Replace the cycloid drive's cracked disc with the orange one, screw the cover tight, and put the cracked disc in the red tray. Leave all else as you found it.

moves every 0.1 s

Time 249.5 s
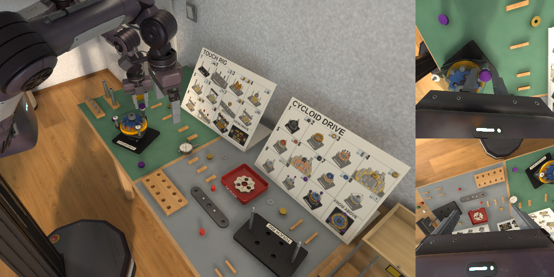C543 R470615410500600500455500589110e426543349 L428680500500600500595500531030e366584530

L499499499500442500500e503500498
L498500500500441500500e503501498
L499499499500441500500e502497498
L499499499500441500500
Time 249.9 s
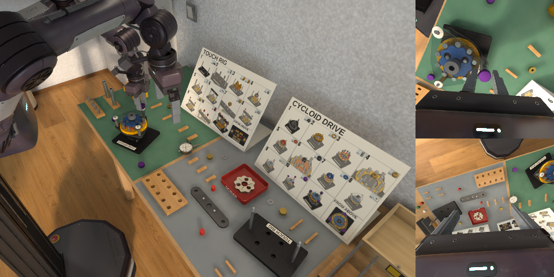C543 R470615410500600500455500589110e426543349 L428680500500600500525500597030e366584530

L499499499500442500500e502507500
L498500500500446500469
L499499500500466500500
L499500499500488500500
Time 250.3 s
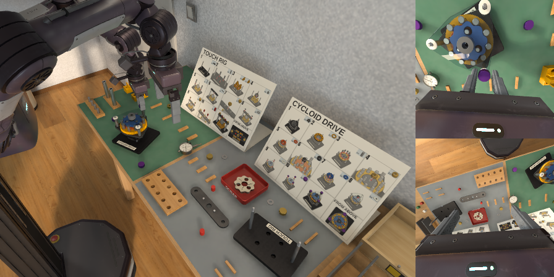C543 R470615410500600500455500589110e426543349 L428680499500600500454500589025e365587530

hold
hold
hold
L499499500500525500500
